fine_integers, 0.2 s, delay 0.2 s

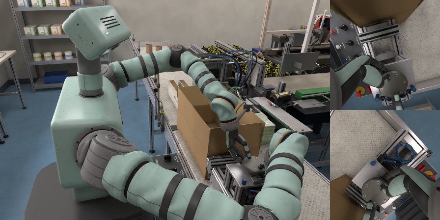R 514 -150 258, 11 88 -46, -6 -45 -89, 7, tips 13 39 101, 17 59 107, 3 58 107. L 508 -88 257, 45 -76 -47, 23 -41 88, 6, tips 13 -38 101, 17 -57 107, 0 -56 108. Base. Camera 68 -666 780, 22 86 -46, 97 -24 0
51445,-14988,25766,-20438,1299,-808,734,1318,3857,10112,1682,5874,10652,287,5828,10683,50755,-8828,25729,20030,5374,3304,648,1349,-3777,10072,1689,-5736,10663,26,-5635,10827,0,0,0

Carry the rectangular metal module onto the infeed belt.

51149,-15062,25216,-20506,1308,-861,0,1698,6187,8650,1645,2678,9317,423,3967,9964,50352,-8700,25194,20028,5387,3343,30,1701,-6003,8708,1665,-2637,9262,418,-3377,9796,-2,-10,2
